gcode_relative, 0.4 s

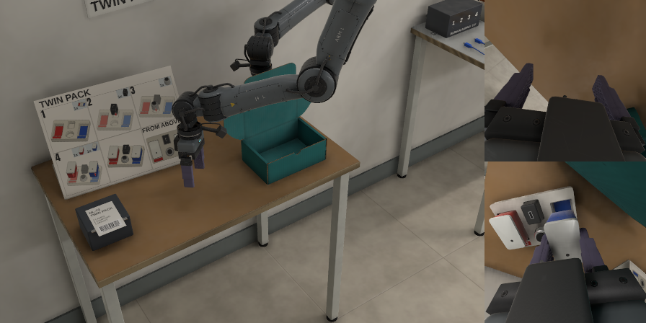R 245 -99 112, 0 0 -100, 39 92 0, 42. L 489 174 91, 2 15 -99, -35 -93 -14, 94. Base. Camera 500 1561 1203, -9 -78 -62, -99 14 -5

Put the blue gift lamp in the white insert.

T1 G91 G1 X-0.3 Y0.7 Z-33.0 A0.0 B0.0 C0.0 S31.9
